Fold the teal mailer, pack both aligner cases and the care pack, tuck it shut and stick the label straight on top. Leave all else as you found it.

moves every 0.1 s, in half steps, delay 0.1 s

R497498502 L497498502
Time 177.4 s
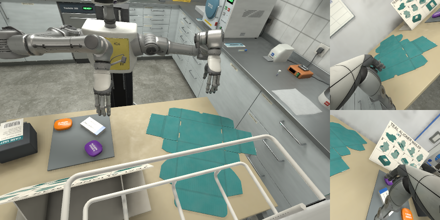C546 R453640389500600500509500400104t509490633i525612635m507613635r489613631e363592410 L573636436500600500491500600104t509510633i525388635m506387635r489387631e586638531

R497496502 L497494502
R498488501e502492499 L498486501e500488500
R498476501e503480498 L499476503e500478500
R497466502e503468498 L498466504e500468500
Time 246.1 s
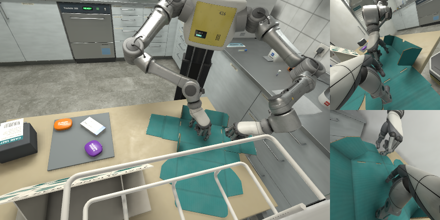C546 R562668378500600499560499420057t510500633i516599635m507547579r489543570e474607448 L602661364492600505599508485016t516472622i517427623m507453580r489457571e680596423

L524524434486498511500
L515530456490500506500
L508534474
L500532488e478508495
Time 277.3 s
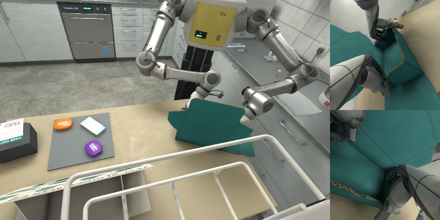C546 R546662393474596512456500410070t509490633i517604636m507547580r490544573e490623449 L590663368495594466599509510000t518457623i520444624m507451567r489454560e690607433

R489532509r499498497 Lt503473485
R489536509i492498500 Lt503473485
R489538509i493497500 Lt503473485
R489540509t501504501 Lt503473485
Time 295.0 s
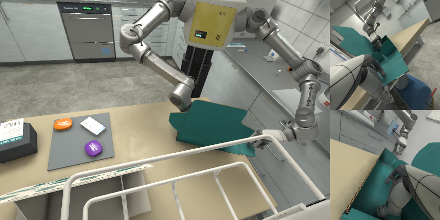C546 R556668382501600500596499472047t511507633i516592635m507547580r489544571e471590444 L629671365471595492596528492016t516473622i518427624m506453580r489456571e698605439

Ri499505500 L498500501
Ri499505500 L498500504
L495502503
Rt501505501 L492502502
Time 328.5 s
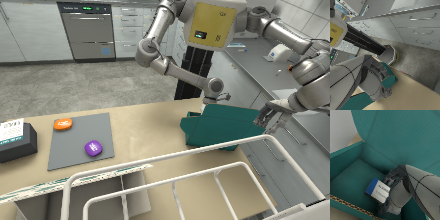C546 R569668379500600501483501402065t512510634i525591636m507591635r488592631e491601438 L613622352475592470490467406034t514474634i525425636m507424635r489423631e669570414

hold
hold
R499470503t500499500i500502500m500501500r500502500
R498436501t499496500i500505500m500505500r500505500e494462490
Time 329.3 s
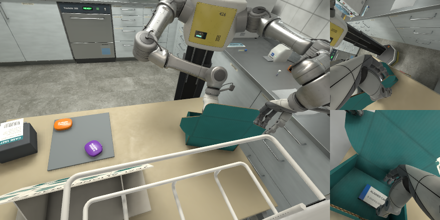C546 R567650379501600500483500402080t511503634i525599636m507599635r488600631e487590436 L613621352475592470490467406034t514474634i525425636m507424635r489423631e669569414

R394440498500516500500e428462527
R375472498501522502500e422480537
R368496498503524501500e420494546
R367500496502524499500e427492546
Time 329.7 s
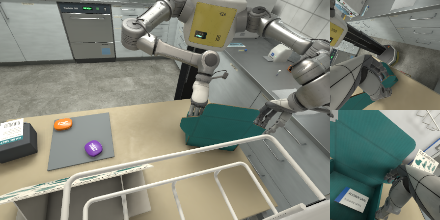C546 R548637378501600499472500404091t510497634i525605636m507605635r488605631e473581441 L612621352475592470490467406034t514474634i525425636m507424635r489423631e669569414

R368502498501524502500e431492548
R368500498501524502500e437492550
R368502498501524502500e439494553
R368502498500524500500e445492552
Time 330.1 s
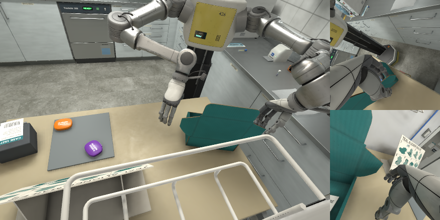C546 R521637377501600500456501410091t510497634i525605636m507605635r488605631e457580452 L612621352475592470490467406034t514474634i525425636m507424635r489423631e669569414

R368502498498524501500e451494550
R370500497498524501500e458492546
R371502498501524502500e465492542
R371502498501524502500e470494539
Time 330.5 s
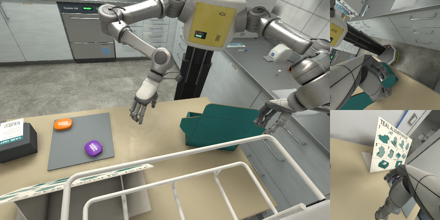C546 R493638376501600500441500419091t510497634i525605636m507605635r488605631e446578463 L612621352475592470490467406034t514474634i525425636m507424635r489423631e669569414

R371500498498524501500e474492534
R371502498498524501500e477492532
R371500498498524501500
R371500498501524502500
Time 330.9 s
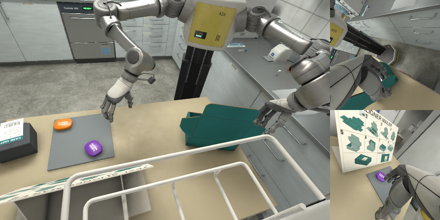C546 R465639375501600500428501430091t510497634i525605636m507605635r488605631e440575472 L612621352475592470490467406034t514474634i525425636m507424635r489423631e669570414

R371500498499524503500
R371500498498524501500e496500505
R371500498498524501500e501500497
R372500497498524501500e506506487
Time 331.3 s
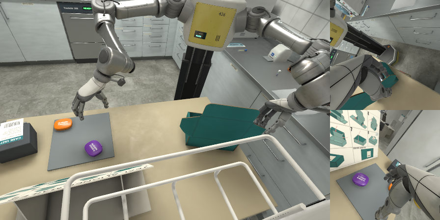C546 R438639374501600500417501444091t510497634i525605636m507605635r488605631e437575476 L612621352475592470490467406034t514474634i525425636m507424635r489423631e669570414

R372508497499522503500e513516478
R380520498499522503500e520524474
R404540499499522503500
R434558500499520503500
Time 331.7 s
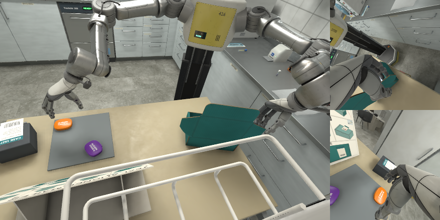C546 R411641373502600500409502458091t510497634i525605636m507605635r488605631e438576474 L612621352475592470490467406034t514474634i525425636m507424635r489423631e669569414

R465560500498512504500
R489552502
R501528502
R505510501
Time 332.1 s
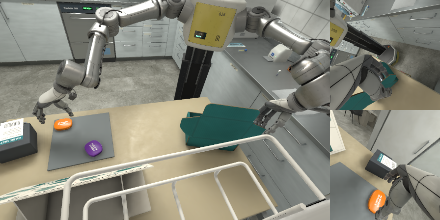C546 R400653373501600500406501467091t510497634i525605636m507605635r488605631e442584470 L612621352475592470490467406034t514474634i525425636m507424635r489423631e669570414

hold
hold
hold
hold
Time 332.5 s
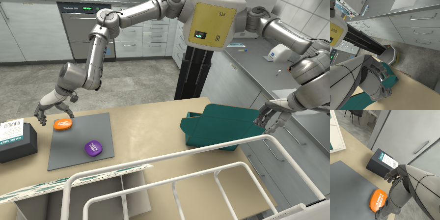C546 R401655373500600500406500467091t510497634i525605636m507605635r488605631e442585469 L612621352475592470490467406034t514474634i525425636m507424635r489423631e669570414

R505496504
R507496503
hold
hold
R504496502
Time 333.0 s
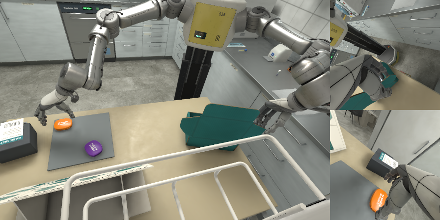C546 R401655373500600499406500467091t510497634i525605636m507605635r488605631e442585469 L612621352475592470490467406034t514474634i525425636m507424635r489423631e669570414

hold
R501502506t500499500i500501500m500501500r500501500
R500516516
R500530519
R500544516500502500500m500501500
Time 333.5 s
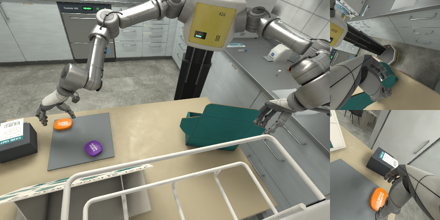C546 R401657374500600500406500467093t510496634i525606636m507605635r488606631e442586470 L612621352475592470490467406034t514474634i525425636m507424635r489423631e669570414

R502546511
R501538506
R502524503e515514486
R504508502
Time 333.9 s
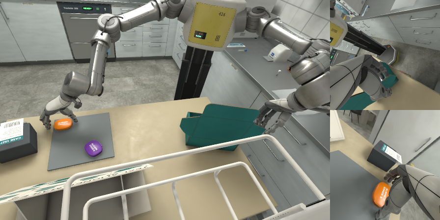C546 R401666376500600500405500468094t510496634i525606636m507606635r488606631e443591471 L612621352475592470490467406034t514474634i525425636m507424635r489423631e669570414

hold
hold
Rt500502500i500497500m500497500r500497500
Rt501504500i500496500m500495500r500495500
Ri500496500
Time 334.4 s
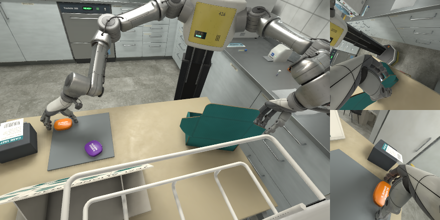C546 R401667376500600500405500468091t510497634i525604636m507605635r488605631e443591470 L612621352475592470490467406034t514474634i525425636m507424635r489423631e669569414

Rt501503500i500496500m500495500r500495500
Rt501504500i500496500m500495500r500495500
Ri500496500m500495500r500495500
Rt501504500i500496500m500495500r500495500
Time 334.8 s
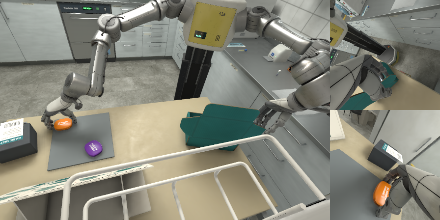C546 R401667376500600500405500468080t511503634i525599636m507598635r488598631e443591470 L612621352475592470490467406034t514474634i525425636m507424635r489423631e669569414

Rt501504500i500496500m500495500r500495500
Ri500496500m500495500r500495500
Rt501504500i500496500m500499500r500495500
Rt500499500i500496500r500495500
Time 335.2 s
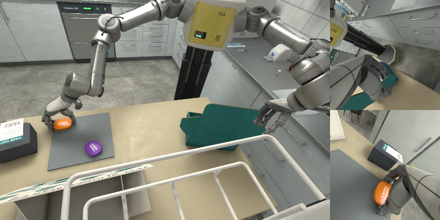C546 R401667376500600500405500468072t511506634i525594636m507594636r488592631e443591470 L612621352475592470490467406034t514474634i525425636m507424635r489423631e669569414

Ri500495500r500495500
Rt500505500i500498500m500498500r500499500
Rt501514500i499496500m500496500
Rt501521499i499494500m500494499
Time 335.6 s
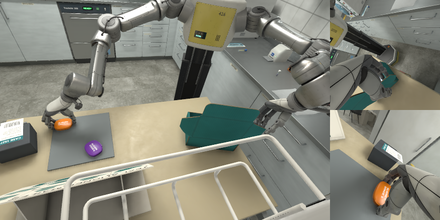C546 R401667376500600500405500468071t511506634i525592636m507594636r488588631e443591470 L612621352475592470490467406034t514474634i525425636m507424635r489423631e669569414

Rt501518499i499491500
Rt501517499i499489500m500492499r500498500
Rt500517499i499488499r500496500
Rt500517499
Rt500517499
Rt500517499i499489500
R504484502t500517499
R504456502t500517499
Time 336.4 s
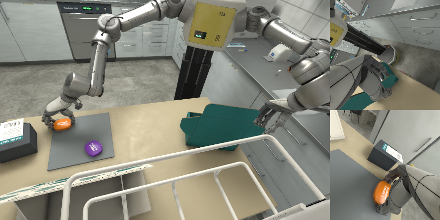C546 R401667376500600500405500468068t512509634i525592635m507594635r488588632e443591470 L612621352475592470490467406034t514474634i525425636m507424635r489423631e669569414

R505422504t500518498
R512392504t500518498i499490499m500494499
R534386503502494499500t500518498e486440511
R573404501502482499500t500518499e485444514
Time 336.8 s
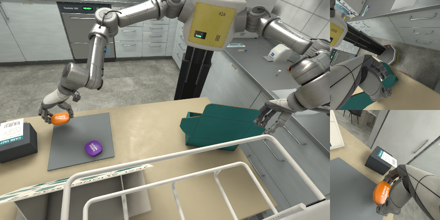C546 R402653376500600499405500468068t512508634i525592636m507593635r488587632e440584473 L612621352475592470490467406034t514474634i525425636m507424635r489423631e669569414

R608438501502474499500t500518499e488460519
R628468503502472499500t500518499
R635488503502472499500t500519499
R637496502502470499500t500519499
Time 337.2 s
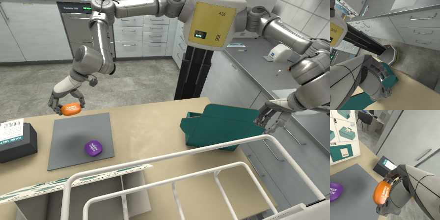C546 R421639376500600499411499454068t512508634i525592635m507593635r488587632e436574478 L612621352475592470490467406034t514474634i525425636m507424635r489423631e669569414

R637498502501470497500t500519499e509502483
R637496502501470497500t500518499e513502478
R638496504501470497500t500518499e516504472
R639496503501470497500t500518499e522510463
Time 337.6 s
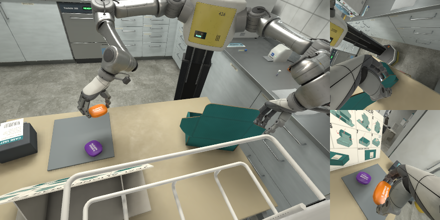C546 R448639376500600499423499436068t512508634i525592635m507593635r488587632e436574477 L612621352475592470490467406034t514474634i525425636m507424635r489423631e669569414

R637498502502472499500t500519499e526514458
R637496502502472499500t500519499e530512456
R636498505502470499500t500519499e536516451
R635492503502470499500t500518499e539508449
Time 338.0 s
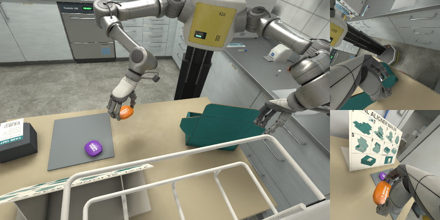C546 R477638376500600500438500422068t512508634i525592635m507593635r488587632e441576470 L612622352475592470490467406034t514474634i525425636m507424635r489423631e669570414

R635496503501472497500t499518499i500491500e544510445
R633498504499472498500t499518499
R632494502499470498500t499519499
R633496504500470500500t499518499
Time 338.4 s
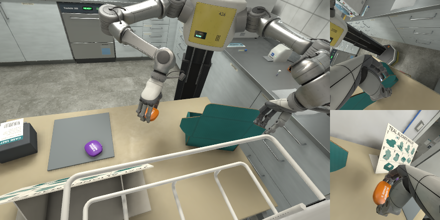C546 R505638376500600500455500410068t512508634i525592635m507593635r488587632e449578460 L612621352475592470490467406034t514474634i525425636m507424635r489423631e669569414

R632494502500472500500t499518499e564510443
R633496504500472500500t499518499e570502442
R630496503501472497500t499518499e570506449
R630496503501472497500t499518499e575508450
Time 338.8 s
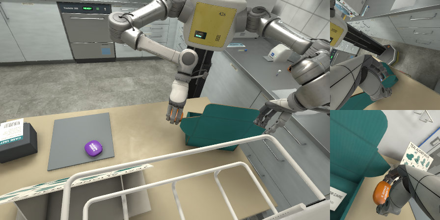C546 R532637376500600500475500403068t512508634i526592635m507593635r488587632e462580448 L612621352475592470490467406034t514474634i525425636m507424635r489423631e669570414

R630494503499476498500t499518499e582504451
R631496505500484500500t499518499
R630496503500490500500t499518499
R630502503499496498500t499518499
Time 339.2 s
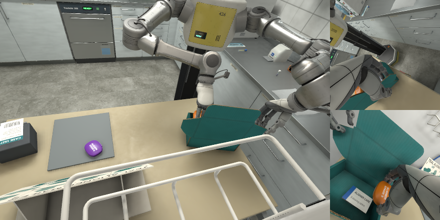C546 R560637377500600501492501400068t512508634i526592635m507593635r488587632e479581437 L612621352475592470490467406034t514474634i525424636m507424635r489423631e669570414

R618522502t499518499e605520469
R593560503t499518499
R558588503t499518499
R524600504t499518499
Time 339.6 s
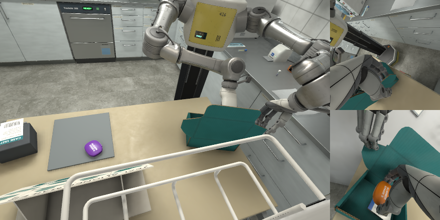C546 R585642376500600501493501400068t512508634i526592635m507593635r488587632e501586431 L613621352475592470490467406034t514474634i525424636m507424635r489423631e669570414

R499592503t499518499e514558512
R490572503t499518499i499490500e504542511
R493548504t499510500i499495500m500497500r500499500e502528508
R496522505t500501500i500499500m500499500r500499500
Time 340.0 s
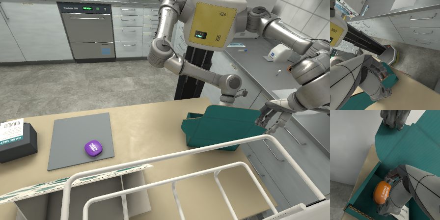C546 R588661376500600501493501400068t512508634i526592636m507593635r488587632e506597433 L612621352475592470490467406034t514474634i525424636m507424635r489423631e669569413

R498506504t500499500i500501500m500501500r500501500
hold
Ri500501500m500501500r500502500
Rt500499500i500502500m500502500r500502500
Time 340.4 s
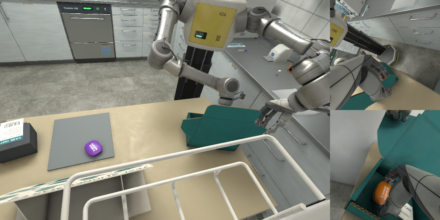C546 R588664377501600500493500400071t511506634i526593636m507594635r488588632e506599433 L613621352475592470490467406034t514474634i525424636m507424635r489423631e669570414

Rt499496500i500505500m500505500r500505500
Rt499494500i500507500m500506500r500510500
Rt499496500r500511500
Ri499503500
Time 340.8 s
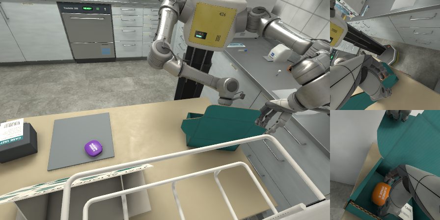C546 R588664377501600500493500400079t511503634i526598636m507599635r488593632e506599433 L612621352475592470490467406034t514474634i525424636m507424635r489423631e669570414

hold
hold
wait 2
R495498503
hold
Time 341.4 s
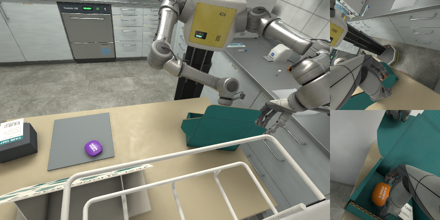C546 R588664377501600500493500400084t510501634i525601636m507601635r488601632e506599433 L612621352475592470490467406034t514474634i525424636m507424635r489423631e669570414

hold
hold
R497468502t500502500i500499500m500499500r500499500
R497436502t500503500
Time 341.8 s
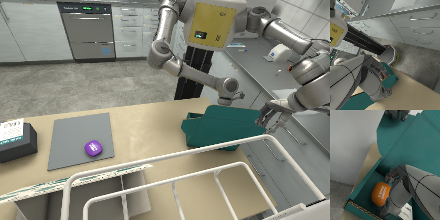C546 R587664377501600500493500400084t510501634i525601636m507601635r488601632e505599433 L612621352475592470490467406034t514474634i525424636m507424635r489423631e669570414

R488402500t500509501i500496501m500497500e486442488
R475386497t500501500i500499500m500499500e477432488
R443396490500504500500t500504500i500498500m500498500e456438496
R408424483500510500500t499496499i500501499m500501500e431452509
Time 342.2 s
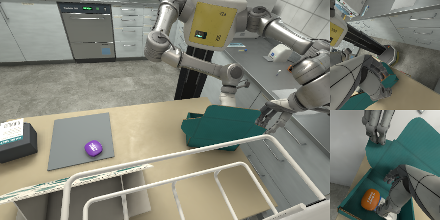C546 R584644376501600500493500400077t511506634i525598636m507599635r488600632e501588432 L613621352475592470490467406034t514474634i525424636m507424635r489423631e669569414

R382458475501514502500e422474519
R371486472503516501500e422490526
R369502472502518499500e421494531
R370502473500518500500 L499498503
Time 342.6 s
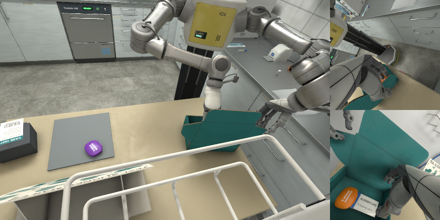C546 R560637370501600500483501401080t511503634i525599635m507599635r488600632e485582435 L612621352475592470490467406034t514474634i525424636m507424635r489423631e669569414

R370502473500516500500
R370500473500516500500
R370500473499516503500e445490533
R371502475499516503500e451490532
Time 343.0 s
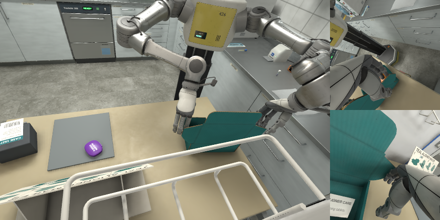C546 R533637364501600500471501404080t511503634i525599635m507599635r488600632e469581443 L612621352475592470490467406034t514474634i525424636m507424635r489423631e669569414

R370500473498518501500e456494531
R370502473500518500500e460496531
R370502473500516500500e467496527
R372502474498516501500e472498524
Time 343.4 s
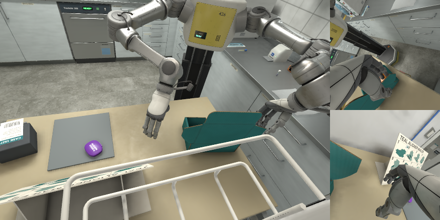C546 R506638358501600501460501408080t511503634i525599635m507599635r488600632e459579450 L612621352475592470490467406034t514474634i525424636m507424635r489423631e669569414

R372500474498516501500e479502520
R372502474498518501500e487504513
R372500474498518501500e492502507
R372504474498516501500e498504501
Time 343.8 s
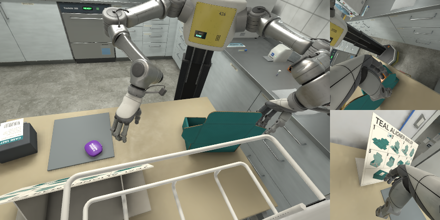C546 R479639352501600500449501414080t511503634i525599635m507599635r488600632e453578455 L612621352475592470490467406034t514474634i525424636m507424635r489423631e669569414

R372508474498516501500e506510494
R378518475498516501500e515516486
R403542482498516501500e524528478
R432560487498514501500
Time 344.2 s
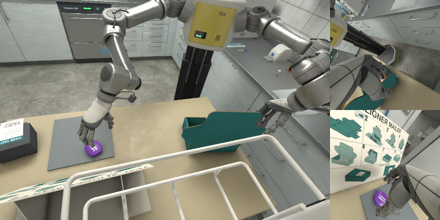C546 R452642346501600500439501420080t511503634i525599635m507599635r488600632e453579456 L612621352475592470490467406034t514474634i525424636m507424635r489423631e669569414

R466562495499510503500
R488552500
R501530502
hold
